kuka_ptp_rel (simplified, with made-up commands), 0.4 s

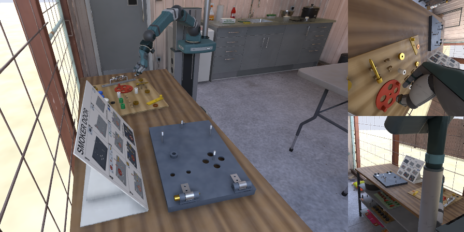R joints 49 57 55 29 -71, 554 -600 108, -19 -64 -74, 95 7 -31, 12, tips 15 28 125, 15 65 126, 6 44 74. Torso joints 630. Base. Camera 1809 -794 581, -80 29 -53, 33 94 1

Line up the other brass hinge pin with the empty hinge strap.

PTP_REL {A1 -0.04, A2 -0.05, A3 2.07, A4 -2.00, A5 0.02}
GRIP(11.9)
